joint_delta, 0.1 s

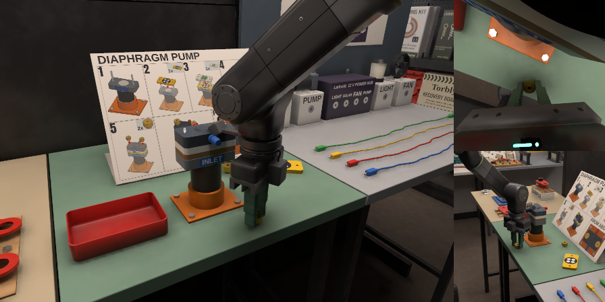R joints -74 38 95 0 46 -3, 246 422 20, 0 0 -100, 98 -22 0, 26. Torso joints 430. Camera -204 329 340, 87 29 -40, 32 -95 1

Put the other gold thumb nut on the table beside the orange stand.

R500501500499499500516
